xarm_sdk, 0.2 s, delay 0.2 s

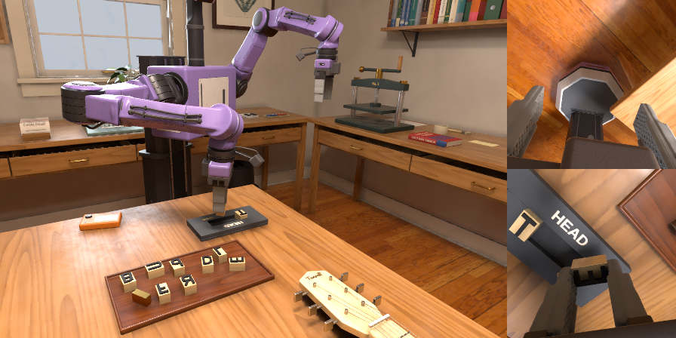R 406 -409 90, -8 5 -100, 40 -92 -8, 33. L 519 70 320, 0 0 -100, 0 -100 0, 94. Base. Camera 829 -1079 444, -42 85 -31, 89 45 2
right.set_servo_cartesian([405.7, -409.1, 89.8, -175.6, 3.3, 23.6])
right.set_gripper_position(298)
left.set_servo_cartesian([519.3, 70.3, 319.9, -179.9, 0.0, 0.0])
left.set_gripper_position(850)
base.move(0.0, 0.0, 0.0)

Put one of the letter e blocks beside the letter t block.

right.set_servo_cartesian([402.1, -348.2, 68.0, -172.1, 0.0, 56.6])
right.set_gripper_position(0)
